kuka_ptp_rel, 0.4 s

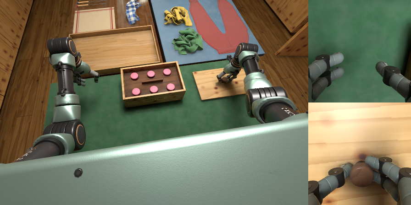R joints 32 27 44 24 -79 70, 532 -499 34, 0 0 -100, 1 -100 0, 20, tips 0 -19 146, 12 16 147, -12 19 147. L joints 27 3 81 3 -106 90, 564 257 144, 4 0 -100, 1 -100 0, 46, tips 0 32 146, 12 -31 147, -12 -31 146. Torso joints 807. Base. Camera 113 -9 770, 41 -6 -91, -15 -99 0

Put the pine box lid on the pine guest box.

R: PTP_REL {A1 -0.09, A2 0.08, A3 0.38, A4 0.07, A5 -0.27, A6 0.09}
R: GRIP(0.5)
R: SET_thumb({thumb_x 0.0, thumb_y 7.6, thumb_z -3.4})
R: SET_index({index_x 0.0, index_y -6.0, index_z -2.1})
R: SET_middle({middle_x 0.0, middle_y -6.9, middle_z -2.0})
L: PTP_REL {A1 -0.04, A2 0.01, A3 0.08, A4 0.01, A5 -0.03, A6 0.00}
L: GRIP(46.0)
